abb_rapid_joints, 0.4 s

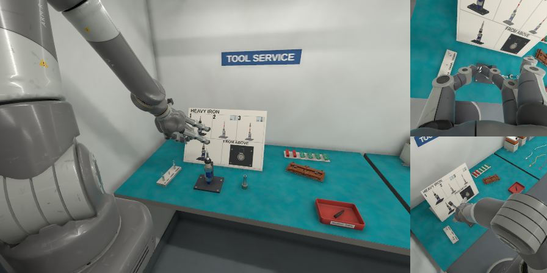R joints -44 20 -40 134 -3 -4 96, 593 15 230, 57 -12 -81, 9 -97 21, 4, tips 0 -14 175, 30 102 174, 0 12 178, -30 98 175. Torso joints 827. Base. Camera -97 -284 590, 87 26 -43, 26 -96 -5
MoveAbsJ [-43.9,20.2,-39.8,133.5,-3.4,-3.7,95.7], vmax, fine, tool0;
g_MoveTo 3.5;
Set_thumb [0.0,-14.4,175.5];
Set_index [30.3,101.6,174.2];
Set_middle [0.0,12.4,177.8];
Set_ring [-30.3,98.3,175.4];
Set_torso [826.5];
Set_base [0.0,0.0,0.0];

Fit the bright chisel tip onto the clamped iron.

MoveAbsJ [-23.7,12.0,-29.9,138.6,-3.1,-4.6,99.4], vmax, fine, tool0;
g_MoveTo 0.0;
Set_thumb [0.0,-3.9,170.5];
Set_index [30.3,108.0,169.9];
Set_middle [0.0,-4.2,170.1];
Set_ring [-30.3,98.0,175.6];
Set_base [-0.1,0.0,0.0];
